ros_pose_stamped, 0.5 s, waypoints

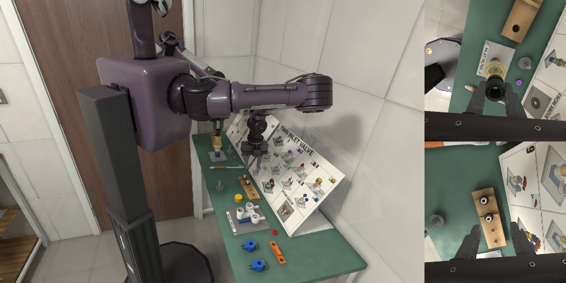R 384 -239 121, 0 0 -100, 72 -70 0, 45. L 477 46 172, 0 0 -100, 91 -41 0, 27. Base. Camera -348 -632 701, 66 57 -49, 66 -75 0
right_pose: {position: {x: 0.3840, y: -0.2385, z: 0.1208}, orientation: {x: -0.921, y: -0.389, z: -0.001, w: 0.000}}
right_gripper: {position: 0.0451}
left_pose: {position: {x: 0.4771, y: 0.0459, z: 0.1721}, orientation: {x: -0.838, y: -0.545, z: -0.003, w: 0.001}}
left_gripper: {position: 0.0267}
base: {forward: 0.0000, left: 0.0000, turn_left: 0.000}

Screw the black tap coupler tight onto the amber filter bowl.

right_pose: {position: {x: 0.3844, y: -0.2384, z: 0.1206}, orientation: {x: -0.921, y: -0.389, z: -0.001, w: 0.000}}
left_pose: {position: {x: 0.4777, y: 0.0462, z: 0.1714}, orientation: {x: -0.841, y: -0.541, z: -0.005, w: -0.002}}
left_gripper: {position: 0.0387}
base: {forward: 0.0000, left: 0.0001, turn_left: 0.000}
